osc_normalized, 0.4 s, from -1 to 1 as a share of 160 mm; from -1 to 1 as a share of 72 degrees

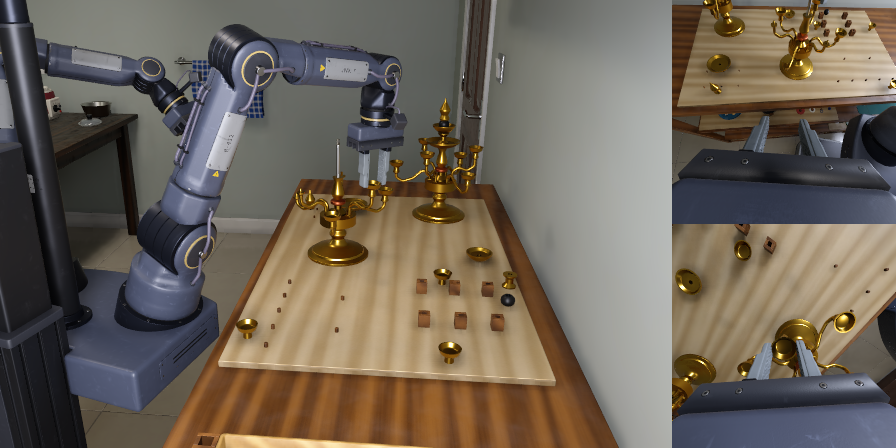R 384 -471 206, 1 4 -100, -78 63 2, 34. L 418 -67 229, 7 -68 -73, -99 -10 0, 42. Base. Camera -794 -830 581, 87 33 -36, 35 -94 0

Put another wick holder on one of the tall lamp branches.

[-0.002, 0.005, -0.002, 0.000, 0.000, 0.000, 0.09, 0.000, 0.000, 0.000, 0.000, 0.000, 0.000, 0.23, 0.000, 0.000, 0.000]
